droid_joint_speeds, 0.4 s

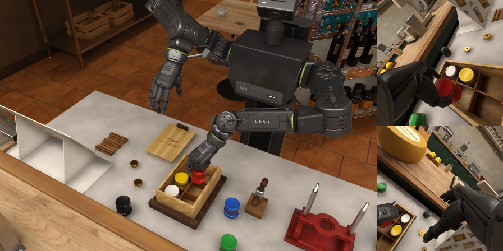R joints 144 33 -121 95 -77 68 -124, 546 -137 1187, 0 0 -100, 100 0 0, 81, tips 13 -10 103, 18 89 104, 3 90 105, -11 90 102, -24 88 86. L joints 102 19 -108 101 64 -53 64, 525 -50 932, 0 0 -100, -85 52 0, 31, tips 12 -9 105, 12 -67 106, 5 -38 53, -9 -35 47, -18 -35 43. Torso joints 671. Base. Camera 1160 276 1712, -67 -38 -64, -50 86 1

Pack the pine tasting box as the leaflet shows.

[0.00, 0.00, 0.00, 0.00, 0.00, 0.00, 0.00, 0.00, 0.000, 0.000, 0.000, 0.000, 0.000, 0.000, 0.000, 0.000, 0.000, 0.000, 0.000, 0.000, 0.000, 0.000, 0.000, -0.12, 0.01, -0.07, 0.00, -0.20, 0.11, 0.13, 0.80, 0.000, 0.000, 0.000, 0.000, 0.000, 0.000, 0.000, 0.000, 0.000, 0.000, 0.000, 0.000, 0.000, 0.000, 0.000, 0.002, 0.000, 0.000, 0.000]
